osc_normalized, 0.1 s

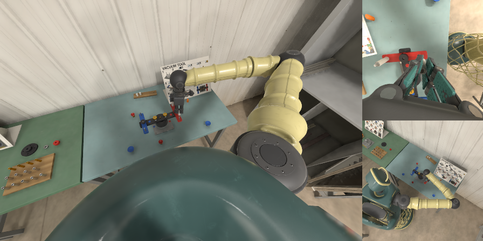R 514 -285 205, 0 0 -100, -84 54 0, 11. Base. Head -33 57. Camera 109 -39 805, 46 -30 -84, -54 -84 0

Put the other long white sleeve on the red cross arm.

[-0.001, 0.002, -0.017, 0.000, 0.000, 0.000, 1.00, 0.000, 0.000, 0.000, 0.000, 0.000]
